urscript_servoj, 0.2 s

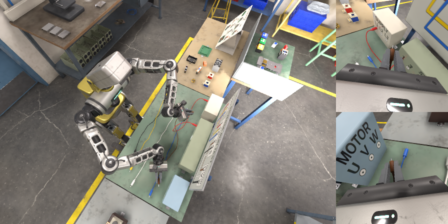R joints 86 32 -108 86 39 -97 -59, 570 -303 57, 41 -72 -56, -87 -50 0, 12. L joints 106 19 -110 93 55 -103 -62, 560 169 185, 57 61 -56, 73 -69 -1, 12. Torso joints 405. Base. Camera 589 -338 1154, -16 40 -90, 89 46 5
servoj([1.5078, 0.5546, -1.8909, 1.4972, 0.6819, -1.7002, -1.0297]) # right
rq_move(227) # right
servoj([1.8472, 0.3269, -1.9146, 1.6313, 0.9634, -1.7941, -1.0891]) # left
rq_move(227) # left
set_torso([0.405])
set_base([0.000, 0.000, 0.0000])

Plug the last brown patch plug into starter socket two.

servoj([1.5377, 0.6253, -1.9151, 1.6296, 0.6197, -1.6213, -1.0884]) # right
rq_move(254) # right
servoj([1.8504, 0.2965, -1.8961, 1.6713, 0.9353, -1.7415, -1.1298]) # left
rq_move(254) # left
